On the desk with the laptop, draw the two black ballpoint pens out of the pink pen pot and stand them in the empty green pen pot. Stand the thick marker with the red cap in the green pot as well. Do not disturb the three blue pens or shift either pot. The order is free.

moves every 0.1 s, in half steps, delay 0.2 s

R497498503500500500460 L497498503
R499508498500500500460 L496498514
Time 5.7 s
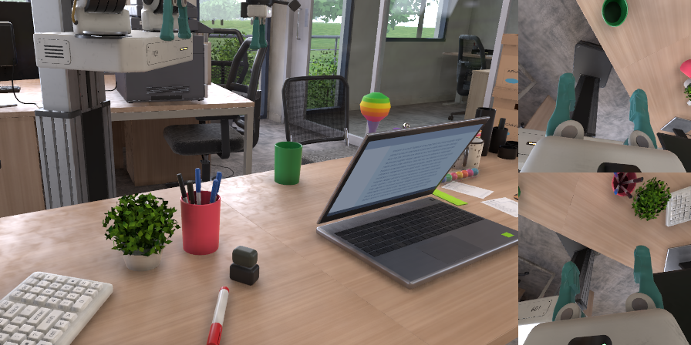C518 R464510472500600500480500402072e418419523 L501518552500600500480500402072e451426598

R499526490499500498460 L495498531
R501554476499498493500 L491498557
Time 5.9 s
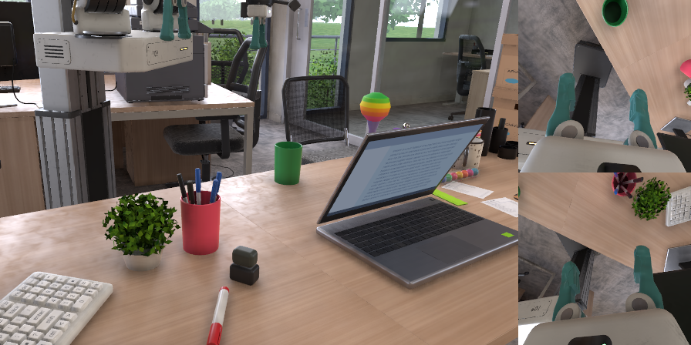C518 R464510471500600500480500402072e419419522 L501518552500600500480500402072e451426598

R503580463498494486462 L489498583
R503596458498490479500 L484498602
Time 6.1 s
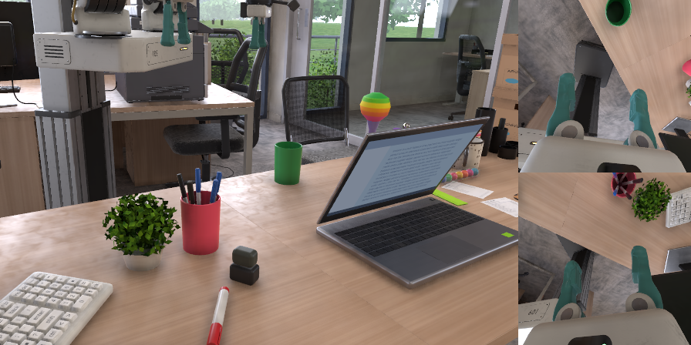C518 R464515469501600500481500402043e421420519 L501518557500600500480500402072e450424601

R504602452495488473500 L482498612
R504604452495488470500 L481498611
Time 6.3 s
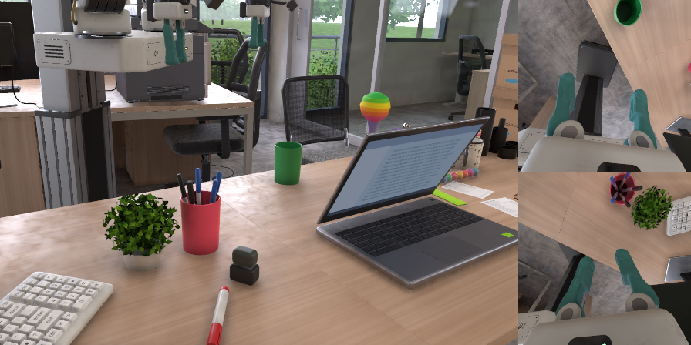C518 R465525465508600500484501401028e424422513 L500518566500600500480500402072e446422605

R503604451495490470500 L483498604
R504602452495490473500 L487500587
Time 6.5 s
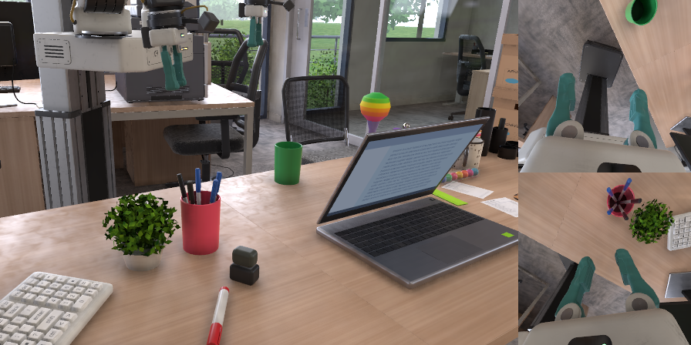C518 R466535460517599500488502401028e426426504 L498518577500600499480500402072e443420610

R504598452495490475500 L490500566
R503580461494494481500 L494500539
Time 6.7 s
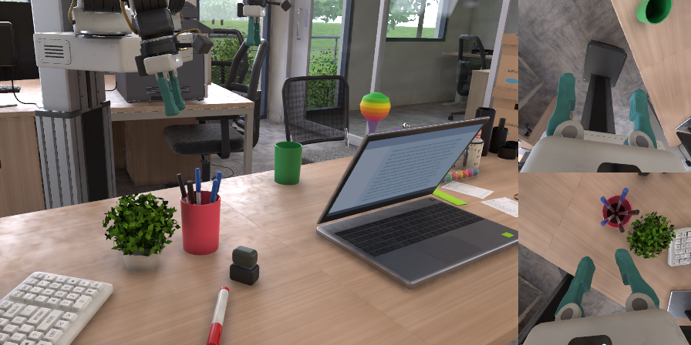C518 R466546455526597500492502400028e426432493 L497518586500600499480499402072e440419614

R502558472 L496498520
R501532486498498494500
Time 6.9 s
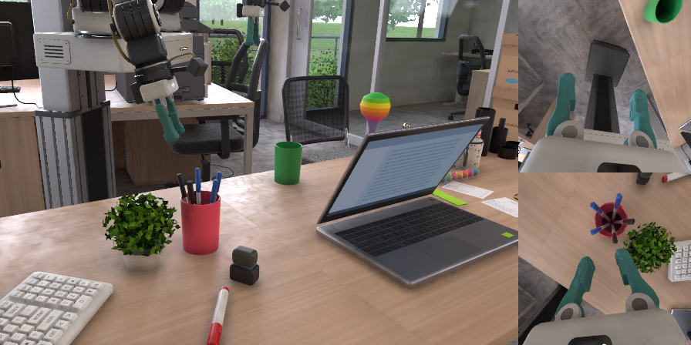C518 R466555451532595499495501400028e423440484 L497518590500600500480500402072e438419615

hold
R498502501499500498500
